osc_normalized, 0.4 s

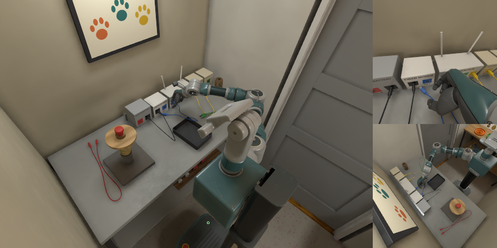R 639 -256 108, 16 47 -87, 85 -51 -12, 14, tips 15 27 124, 15 67 126, 6 44 74, -10 40 66, -21 39 60. Base. Camera -103 376 961, 48 -49 -73, -70 -72 2

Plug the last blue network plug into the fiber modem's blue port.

[0.046, -0.018, -0.125, -0.084, -0.132, 0.142, 0.71, 0.000, 0.000, 0.000, 0.000, 0.000, 0.000, 0.000, 0.000, 0.000, 0.000, 0.000, 0.000, 0.000, 0.000, 0.000, 0.000, 0.000, 0.000]
